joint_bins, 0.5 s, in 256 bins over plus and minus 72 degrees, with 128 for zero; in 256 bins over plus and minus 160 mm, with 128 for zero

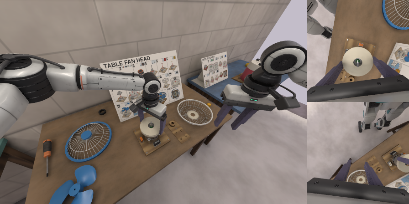R joints 79 67 -64 120 94 -106 69, 380 -300 228, 0 0 -100, 28 96 0, 53. L joints 98 8 -109 84 100 -73 35, 463 -4 116, 1 0 -100, 61 79 0, 115. Torso joints 397. Base. Camera 153 -3 572, 73 -3 -68, -4 -100 0

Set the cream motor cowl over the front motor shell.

128 128 128 128 128 128 128 105 126 128 127 127 126 130 128 209 128 128 128 128
